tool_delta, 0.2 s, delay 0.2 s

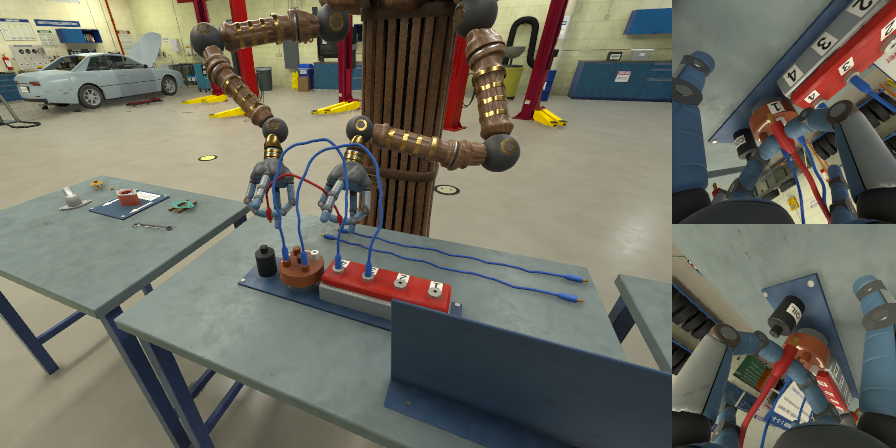R -210 442 801, -4 74 -67, 100 1 -5, 10, tips 0 -15 161, 115 0 177, 1 14 160, -129 0 171. L 1 441 753, -23 80 -56, 92 -2 -39, 10, tips 0 14 161, 115 0 177, 2 -15 161, -116 0 177. Base. Camera 592, -1 51 86, 100 2 0

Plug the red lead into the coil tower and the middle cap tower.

R452497559499498501490t500514489i500500500m499479483r500500500 L498476502501498499490t500486489i500500500m499522483r500500500 B500500500
